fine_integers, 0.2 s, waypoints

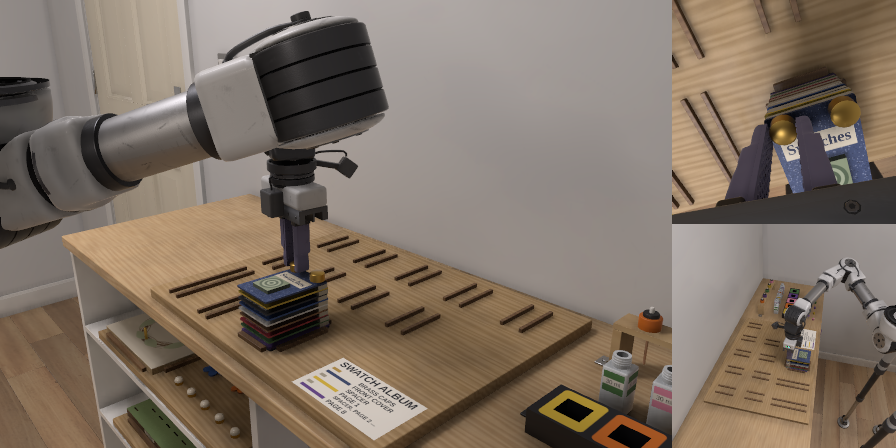R 614 17 109, 0 0 -100, -10 -99 0, 21. Base. Camera 127 -674 448, 60 73 -32, 77 -64 -2
61413,1732,10929,-31361,1619,-8,2088,0,0,0

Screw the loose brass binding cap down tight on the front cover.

61344,1802,10829,-29741,10295,59,0,-4,-18,-2
